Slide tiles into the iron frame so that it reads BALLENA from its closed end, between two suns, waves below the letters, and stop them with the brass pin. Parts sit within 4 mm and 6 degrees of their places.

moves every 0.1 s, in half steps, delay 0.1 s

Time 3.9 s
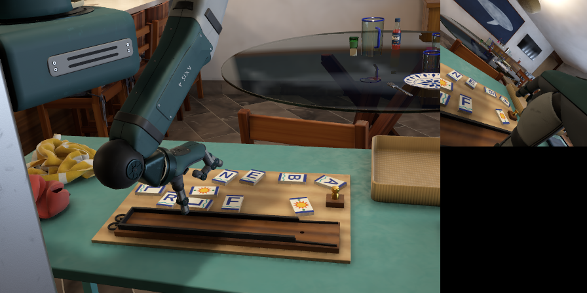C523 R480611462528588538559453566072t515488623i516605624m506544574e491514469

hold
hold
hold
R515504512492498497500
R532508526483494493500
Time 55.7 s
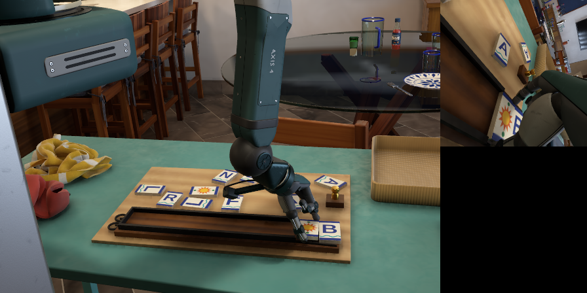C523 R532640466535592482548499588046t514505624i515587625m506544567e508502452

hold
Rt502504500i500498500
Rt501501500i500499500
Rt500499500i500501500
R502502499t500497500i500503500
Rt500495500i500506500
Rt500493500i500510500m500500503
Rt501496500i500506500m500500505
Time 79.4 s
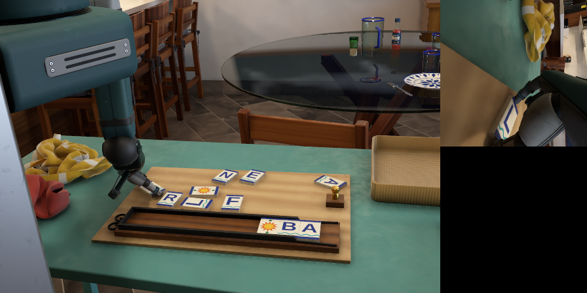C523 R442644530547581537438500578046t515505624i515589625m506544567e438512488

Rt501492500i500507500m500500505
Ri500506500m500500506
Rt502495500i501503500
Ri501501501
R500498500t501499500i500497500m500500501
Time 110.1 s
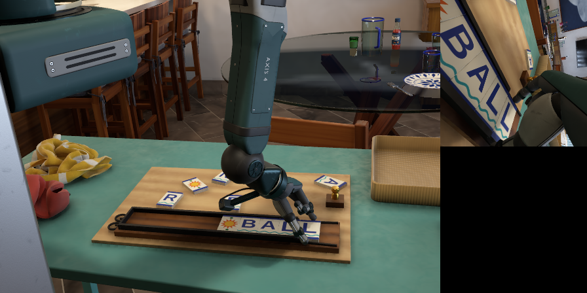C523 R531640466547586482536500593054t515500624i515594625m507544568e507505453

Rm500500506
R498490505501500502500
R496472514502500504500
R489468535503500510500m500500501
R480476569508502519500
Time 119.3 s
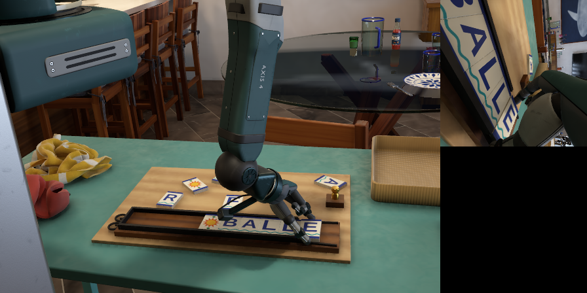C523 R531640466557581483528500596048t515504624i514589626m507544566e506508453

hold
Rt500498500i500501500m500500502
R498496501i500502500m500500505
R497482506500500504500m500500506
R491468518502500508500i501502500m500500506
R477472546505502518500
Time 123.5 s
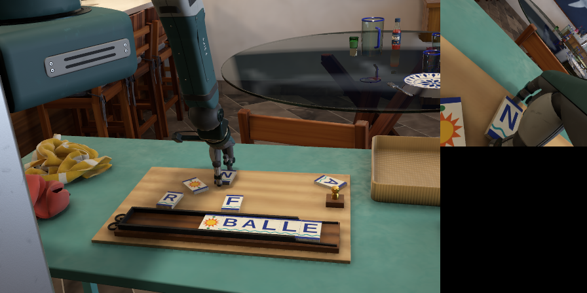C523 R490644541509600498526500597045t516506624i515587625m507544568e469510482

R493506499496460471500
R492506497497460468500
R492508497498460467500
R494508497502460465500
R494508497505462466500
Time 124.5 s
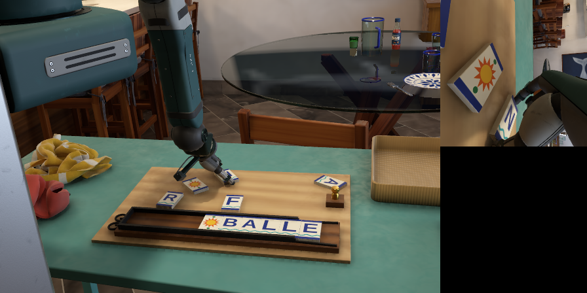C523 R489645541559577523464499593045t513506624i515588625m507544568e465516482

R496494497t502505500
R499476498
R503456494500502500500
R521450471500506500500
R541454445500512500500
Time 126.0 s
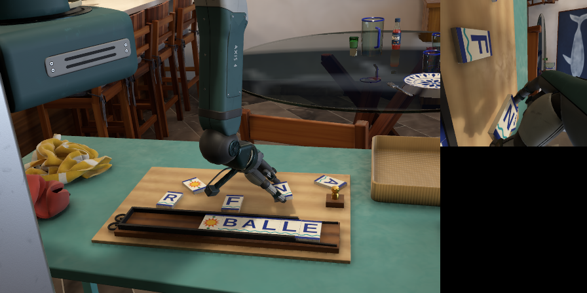C523 R523634492565576499503499600045t515506624i516588625m507544568e495504467

R569500407499526498500
R569500407497526499500
R567500408498526501500
R562502415500526500500
R546510437500518500500
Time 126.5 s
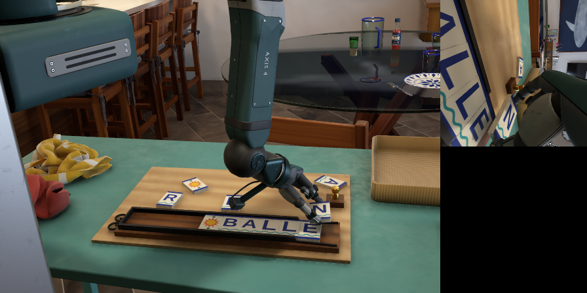C523 R540634468563576483526500597045t515506624i516588625m507544568e508504452

R529516460499512498500
R515512481
hold
Rt501504500i499495500
hold
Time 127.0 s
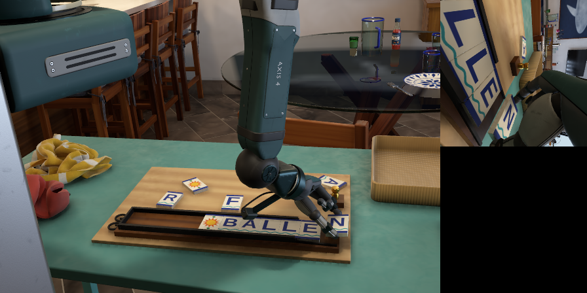C523 R544636463563575480531500595045t515506624i515588625m507544568e510506448

R499500498t501505500i499494500
R497510499499498498500i500493500m500500499
R494520501498496496500t500507500i501492500
R490520503498496496500m500501498
R486512503i501493500
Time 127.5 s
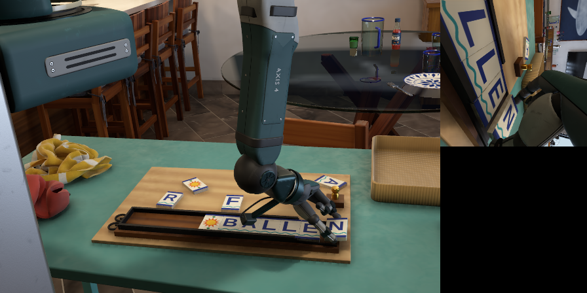C523 R543639463564574480529500596044t516506624i515587625m507544566e510510448

R484506504501498502500
R482500505502500504500
R478500505502500508500
R472500506502500508500
R468500508502500508500
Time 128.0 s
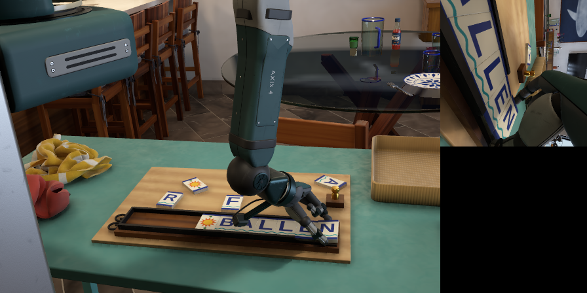C523 R538640464561577482529500596045t516506624i515587625m507545566e508509450

R468500508502500508500
R472500508502500508500
R474500507502500508500
R484498504
hold
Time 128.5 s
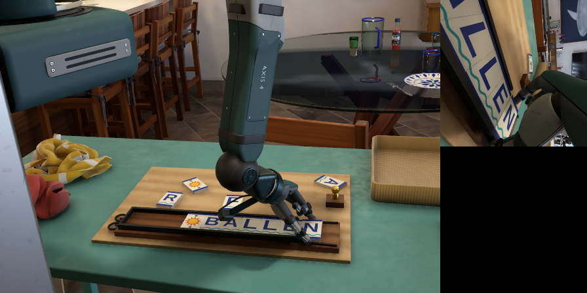C523 R531640466556581483529500596045t515506624i515587625m507545566e506508453

hold
hold
Rt500503500i501497500
Rt499500500i499500500
Rt500498500i500502500
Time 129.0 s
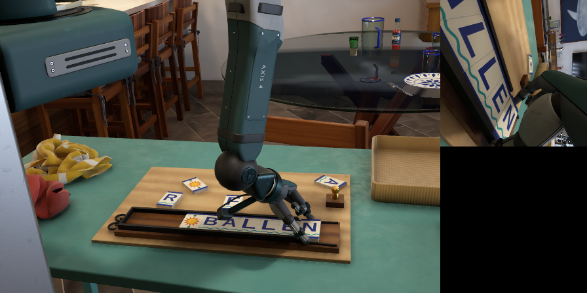C523 R531640466556581483529500596045t515506624i515588625m507545566e506508453

Rt500495500i500504500
Rt500493500i500507500m500499502
Rt500495500i500505500m500499505
Rm500500506
Rm500500506
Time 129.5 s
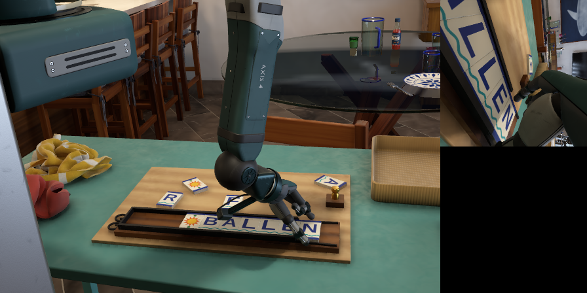C523 R531640466556581483528500596054t515500624i515594625m507544570e506508453

R501490502
R502474504501500502500
R509462520503504510500t500504501i500496501
R523462547507512521500t500508501i500493501m500500498
R536472572511518530500t500503500i500498500m500500501
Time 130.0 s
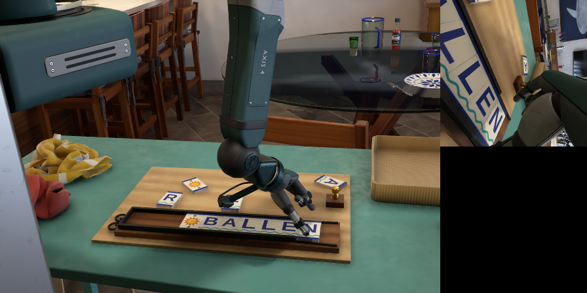C523 R533634471550585483532500595050t515503625i515591626m507544573e506499455

R544484588513524534500t500504500i500497500m500500499
R545492594515528533500m500500502
R543496595517528532500m500500501
R543498595516530530500t500504500i500496500m500500498
R543498595517532527500t500503500i500498500m500500501
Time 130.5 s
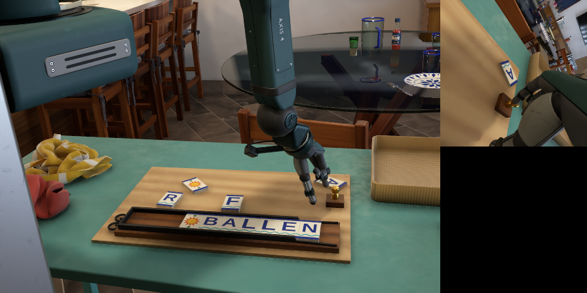C523 R544632494519597487555500584044t515507625i515587626m507544574e503495460

R541496596519532524500i500498500
R541498594520532521500t500503500i500498500
R538504589519532519500
R535516579520528517500i500497500
R525528557515522510500t500503500
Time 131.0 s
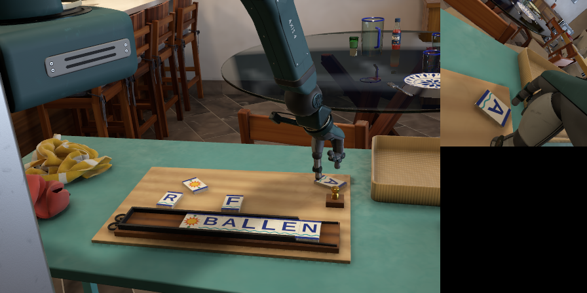C523 R554633519497600502576501565038t515511625i515584626m507544575e499508462

R512536527509510504500i500497500
R503530510t500501500i500499500m500500499
R501514502502500499500t500504499i500495499m500500497
R500504500t500500499i500499500m500500499
Rt500505499i500494499m500500498
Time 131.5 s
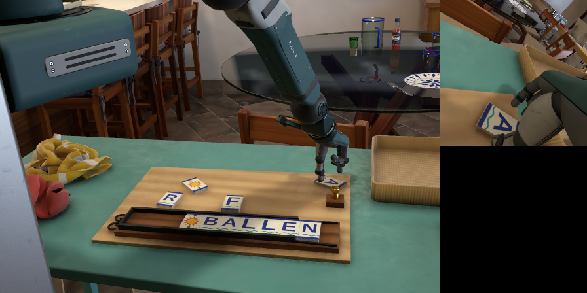C523 R555639523495600506579500561032t515515624i515579625m507544573e497518461

Rt500498500i500501500m500500502
hold
hold
R500512500
R500526500
R500526500
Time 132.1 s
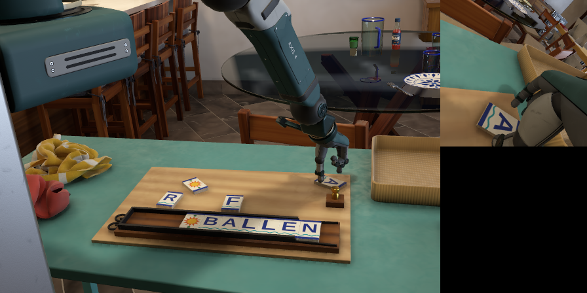C523 R555641523495600506579500561034t515513624i515580625m507544575e496522460

R500518500502500499500t500506500i500494500
R502510499t500512500i500488500
Rt500508500i500491500
R499502498i501496500m500500498
Ri501497499m500500497
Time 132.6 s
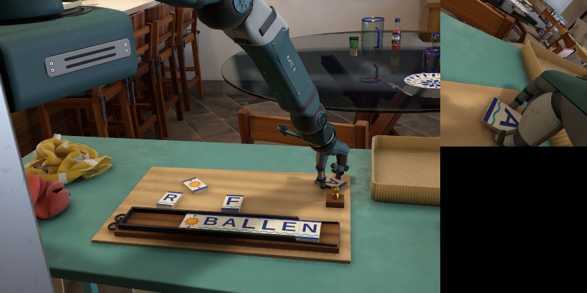C523 R555644523496600507579499561024t515520624i515574626m507544575e496525459

Rt500505499i501494499m500500497
R500500500497498499500m500500497
R498500501492484493500m500500497
R497500504484470486500
R496500505480458479500t500504500m500500497
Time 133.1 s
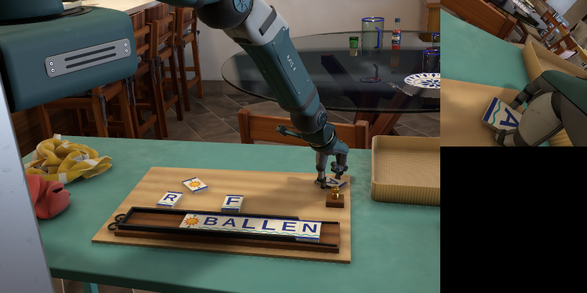C523 R555644522499600502574499567024t515521624i515574625m507544570e495525460

R493502504477452474500
R492502502480450470500
R492504502480452467500
R494504501483452464500
R493506499486454460500
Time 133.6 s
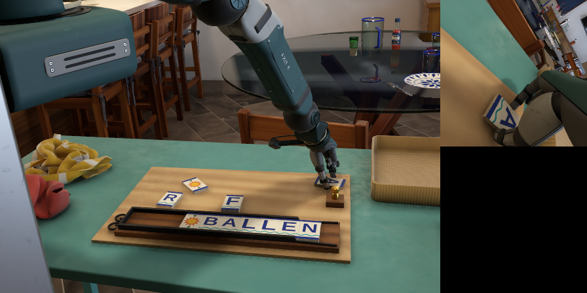C523 R554644523527596489539500592023t517521624i515574625m507544567e494524462

R492508497488456456500
R492508497492460455500
R492508497495468457500
R495506498497476465500t500503499i500496499
R496504500500486478500t500501500i500499500
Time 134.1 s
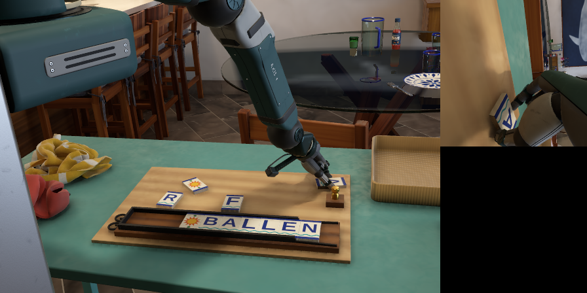C523 R554644523564577497505500600023t515520624i515573625m507544567e492526462

Rt500499500i500501500
Rt500497500i500504500
Rt500495500i500505500
Rt501493500i500506500m500500503
Rt501495500m500500505
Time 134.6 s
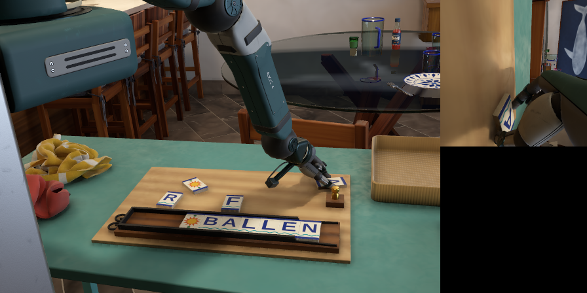C523 R554645523569573500501500600029t514517624i515578625m507544567e491527462

Ri500502500m500500505
R500496500m500500504
R502482499500506509500
R503468501501512520500t500498500i500502500
R508470503503524535500
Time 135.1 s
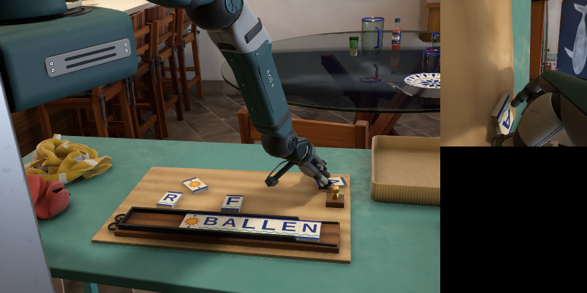C523 R554642523565576498504499600034t515513624i515580625m507544574e493521464

R510480502506538546500t500499500
R510488502511546551500
R510492502515552549500t500497500i500503500
R509496500517554545500
R508498498521556541500t500496500i500504500
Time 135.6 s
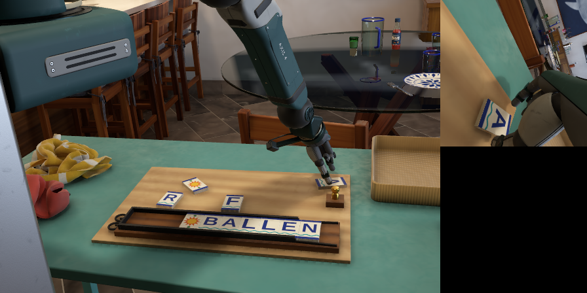C523 R555639523526596489541499591038t515510624i515583625m507544574e496517463

R507500496523556535500t500497500
R507500496526558532500t500496500i500504500
R506500494531558529500
R503500494534558525500t500497500i500503500
R503500492538556521500
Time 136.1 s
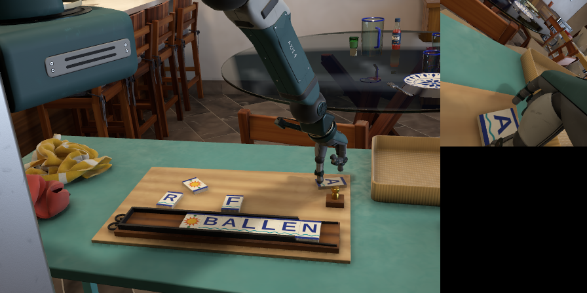C523 R555639523494599509581499558046t515505624i515588625m507544574e498518461

R502502490542556519500
R499504489545552517500t500499500
R499506489549550512500t500496500i500504500
R497506490555546510500
R497506490557540506500
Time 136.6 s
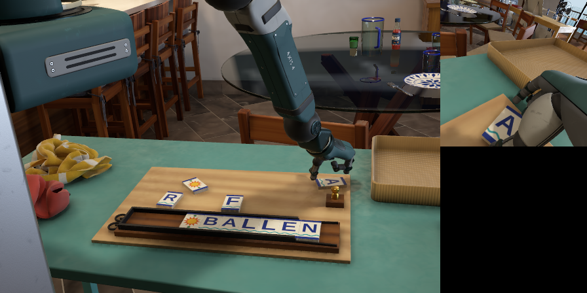C523 R555639522495582556600500509052t515502624i515593625m507544574e498520459

R496508493553530502500t500498500
R497506495542520498500
R498504496524510499500
hold
hold
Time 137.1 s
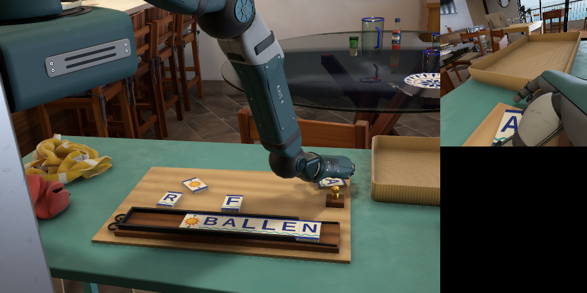C523 R555640521506562578600500493054t515500624i515593625m507544574e496529456

hold
R503512501494498501500
R503524501489496501500
R502526499491496500500
R500520500t500506500i500495500
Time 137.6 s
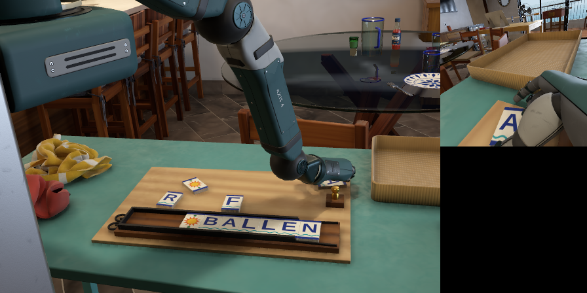C523 R555643522504566575600500494054t515500624i515593625m507544574e495533455

R500512500t500512500i500489500
Rt500508500i500494500
Rt499504500i500496500m500500499
Rt499503500i500496500m500500497
Rt499504500i500495500
R500504500497498499500t499505500m500500497
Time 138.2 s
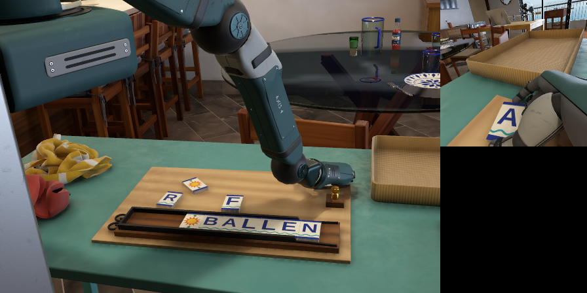C523 R555645522504566575600500495045t516506624i515588625m507544571e494534454

R501504502484492499500i500495500m500500497
R502500504471486502500
R503500505462478500500
R501500506458472497500
R499500507458468497500
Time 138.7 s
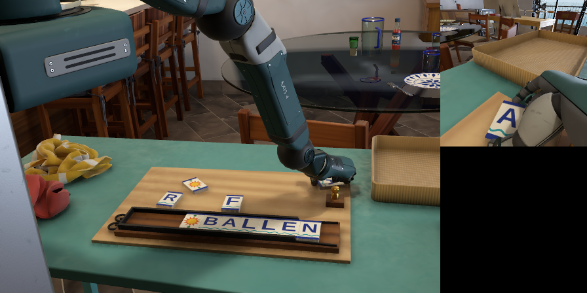C523 R556644522496583556600499509045t519506624i515587625m507544569e496528457

R498500510459466495500t495505500m500500499
R498502510462464493500
R497502508466462491500
R496504505467460488500
R496504505470460486500
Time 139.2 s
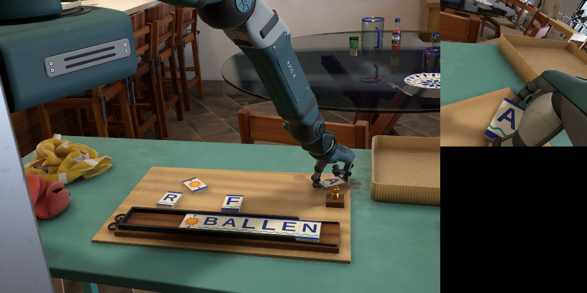C523 R556644523490597523591500541045t519506624i515587625m507544568e496525458

R497504504473458483500
R497504504475458482500
R496504502476458481500
R495506503478456480500
R495506503479456477500t494505500i501494501
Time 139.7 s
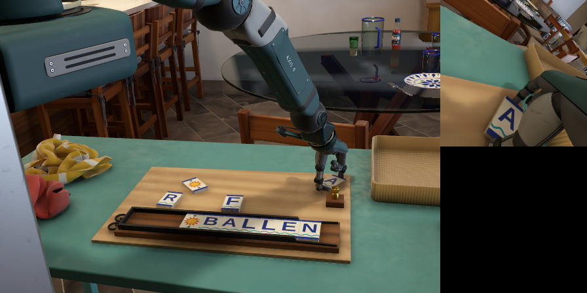C523 R555644523502600499570500571045t517506624i515587625m507544568e495526459

R495506503481458476500
R494506501483458473500
R492508502485458472500
R491508500485460472500t499505500i501495500
R491508500486460469500
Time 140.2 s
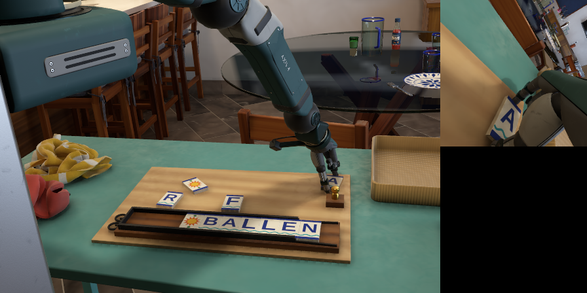C523 R555644523528595489539499592045t513506624i515587626m507544568e494525461

R488508499488462465500
R490508498490464464500t501505500
R492510497491466462500
R492510497495468460500
R490510498497474463500
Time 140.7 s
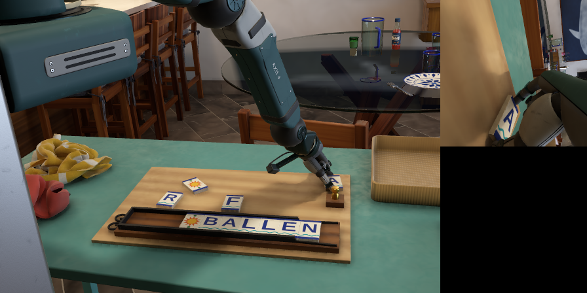C523 R555645523560580496508499600045t513506624i515587625m507544568e492526462

R492508497498480467500
R495504498499488480500t502505500
R496496500
R498478501499498498500
R499460498
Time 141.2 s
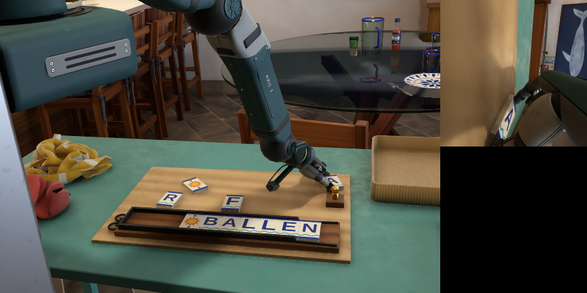C523 R554642523572569501498500600045t515506624i516587626m507544568e492526463

R498444483500502500500
R496438462501506502500
R491456432500510504500
R487480407500512504500
R486494397500514504500
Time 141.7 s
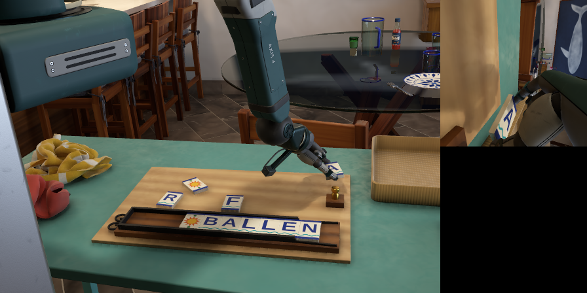C523 R551632510570571498504499600045t515506624i516587626m507544568e498507464

R487498394500516504500t501505500i499495500
R489500393500516504500
R489502393500516504500
R487502394500518504500
R488502396500518504500
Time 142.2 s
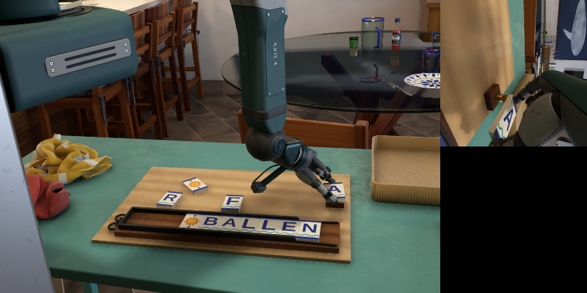C523 R547632482566574488519499598045t516506624i515587625m507544568e505502456

R488504400500518504500
R488512409500518504500
R494522438499512503500
R498528467500506500500
R501520486
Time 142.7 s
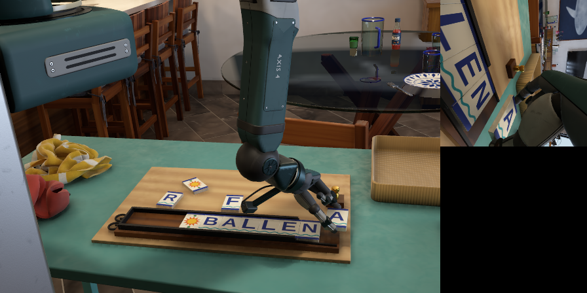C523 R544636464562576480531499595045t516506624i515587625m507544568e510505449

hold
hold
hold
R496510502496494493500t500506500i501494500m500500499
R490520503494488485500
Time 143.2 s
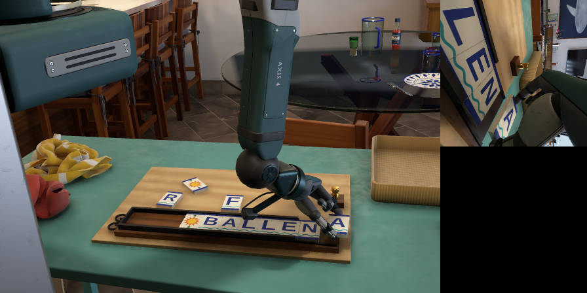C523 R544637463564574480530500596045t516506624i515587625m507544567e510507448

R486522503495490487500m500500498
R486514503498494492500
R486506503499496498500
R484502504500498504500
R479498507502500508500
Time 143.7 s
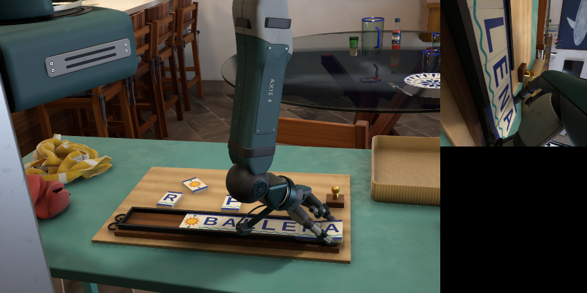C523 R541640464569570483524500597044t516506624i515587625m507544566e508513449

R472498506503500510500
R467500506503500510500
R468500508503500510500
R471498509502500508500
R474498507502500508500
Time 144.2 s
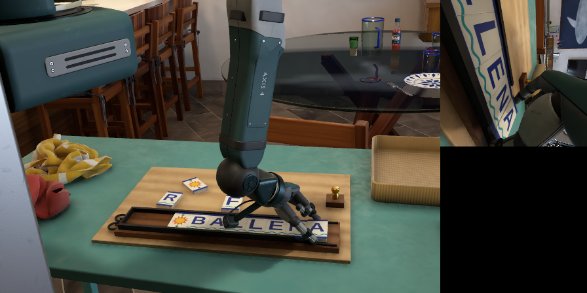C523 R533640466563576484524500597044t515506624i515587625m507544566e506510453

R484500504
hold
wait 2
Rt501503500i500497500
Rt500501500i500501500
Rt500498500i500502500
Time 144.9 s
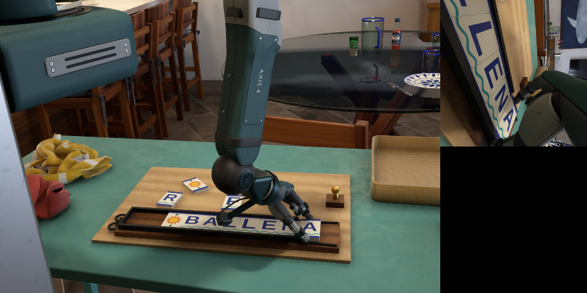C523 R531640466561578485524500597045t515506624i515587625m507544566e506510454

Rt500496500i500504500
Rt500493500i500506500m500500502
Rt500493500m500500505
Rt500497500i500502500m500500506
Rm500500506
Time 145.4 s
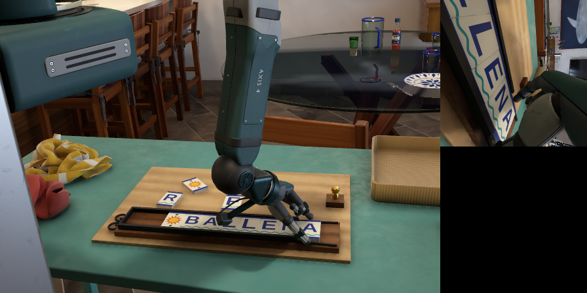C523 R531640466561578485524500597055t515499624i515594625m507544569e506510454

R497490504500498500500
R493476508
R478470523500492500500
R456476546499484503500m500500501
R440488561499478503500
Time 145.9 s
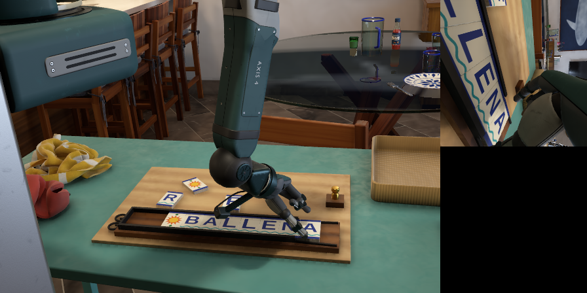C523 R527636470562578487520500598054t515499624i515594625m507544573e503505459

R431496570501476502500
R427498572502476504500
R427498575500476504500
R426500578499474503500
R426500578501474502500
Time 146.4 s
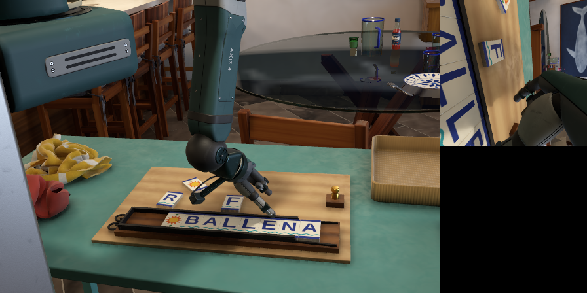C523 R508635491561579502496501600054t515499624i515594625m507544574e489503473

R427500575502476504500
R427498575502476504500
R426498578499476503500
R425500576499478503500
R425500576500478504500
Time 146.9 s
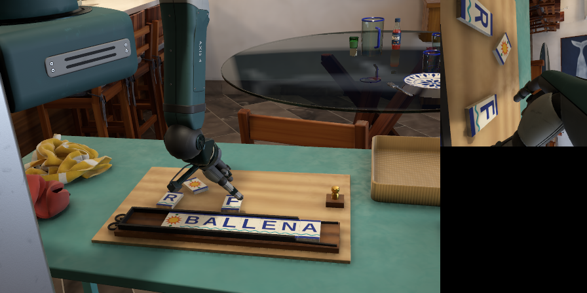C523 R491635509558580514476501597054t515499624i515594625m507544574e472502482

R424500574500480504500
R428500574499480503500
R429504571499482503500
R443512555501486502500
R465524532501492502500
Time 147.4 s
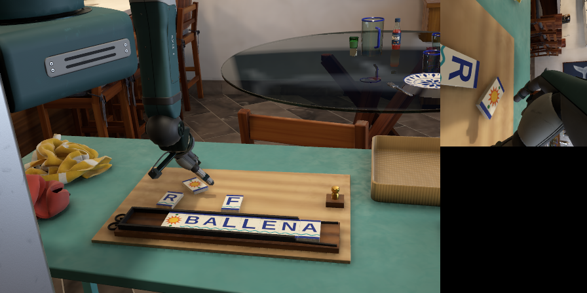C523 R472636529553582523459500591054t515499624i515594625m507544574e458502487

R482524514
hold
R496502502
hold
hold
